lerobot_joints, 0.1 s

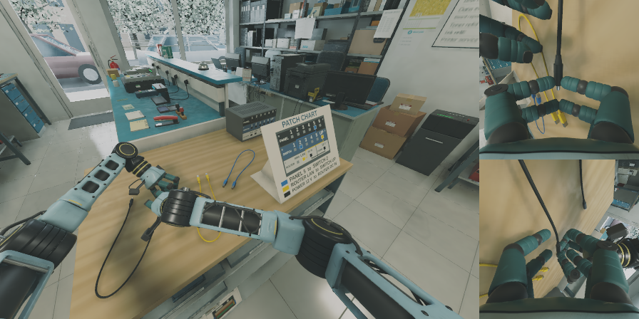R joints 62 -9 -77 83 29 -64 22, 467 258 914, 50 55 -67, 17 69 70, 23, tips 18 -19 131, 19 20 131, -19 19 131, -19 -19 131. L joints 59 40 -45 54 102 -100 -94, 543 249 883, -17 -69 -71, 17 69 -71, 5, tips 19 9 108, 19 -12 108, -19 -6 107, -19 6 107. Torso joints 642. Base. Camera 141 4 1356, 80 2 -60, 2 -100 0
{"right_j1.pos": 62.2, "right_j2.pos": -9.4, "right_j3.pos": -77.2, "right_j4.pos": 82.8, "right_j5.pos": 29.1, "right_j6.pos": -64.0, "right_j7.pos": 22.4, "right_grip.pos": 20, "right_thumb_x.pos": 18.3, "right_thumb_y.pos": -19.5, "right_thumb_z.pos": 131.3, "right_index_x.pos": 18.6, "right_index_y.pos": 19.5, "right_index_z.pos": 130.9, "right_middle_x.pos": -18.6, "right_middle_y.pos": 19.1, "right_middle_z.pos": 131.1, "right_ring_x.pos": -18.6, "right_ring_y.pos": -19.2, "right_ring_z.pos": 131.3, "left_j1.pos": 59.2, "left_j2.pos": 39.6, "left_j3.pos": -44.7, "left_j4.pos": 54.2, "left_j5.pos": 101.8, "left_j6.pos": -100.2, "left_j7.pos": -94.3, "left_grip.pos": 5, "left_thumb_x.pos": 18.6, "left_thumb_y.pos": 9.4, "left_thumb_z.pos": 108.2, "left_index_x.pos": 18.6, "left_index_y.pos": -12.0, "left_index_z.pos": 108.4, "left_middle_x.pos": -18.6, "left_middle_y.pos": -6.2, "left_middle_z.pos": 107.0, "left_ring_x.pos": -18.6, "left_ring_y.pos": 6.2, "left_ring_z.pos": 107.1, "t1.pos": 641.6, "forward.pos": 0.0, "left.pos": 0.0, "turn_left.pos": 0.0}

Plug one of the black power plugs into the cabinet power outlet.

{"right_j1.pos": 62.1, "right_j2.pos": -11.0, "right_j3.pos": -78.5, "right_j4.pos": 78.6, "right_j5.pos": 28.4, "right_j6.pos": -61.2, "right_j7.pos": 20.5, "right_grip.pos": 20, "right_thumb_x.pos": 18.3, "right_thumb_y.pos": -19.4, "right_thumb_z.pos": 131.3, "right_index_x.pos": 18.6, "right_index_y.pos": 19.8, "right_index_z.pos": 131.0, "right_middle_x.pos": -18.6, "right_middle_y.pos": 19.4, "right_middle_z.pos": 131.2, "right_ring_x.pos": -18.6, "right_ring_y.pos": -19.6, "right_ring_z.pos": 131.4, "left_j1.pos": 59.2, "left_j2.pos": 39.6, "left_j3.pos": -44.7, "left_j4.pos": 54.2, "left_j5.pos": 101.8, "left_j6.pos": -100.2, "left_j7.pos": -94.3, "left_grip.pos": 0, "left_thumb_x.pos": 18.7, "left_thumb_y.pos": 7.0, "left_thumb_z.pos": 106.4, "left_index_x.pos": 18.6, "left_index_y.pos": -6.9, "left_index_z.pos": 105.4, "left_middle_x.pos": -18.6, "left_middle_y.pos": -4.0, "left_middle_z.pos": 105.3, "left_ring_x.pos": -18.6, "left_ring_y.pos": 4.1, "left_ring_z.pos": 105.3, "t1.pos": 641.6, "forward.pos": 0.0, "left.pos": -0.1, "turn_left.pos": 0.0}
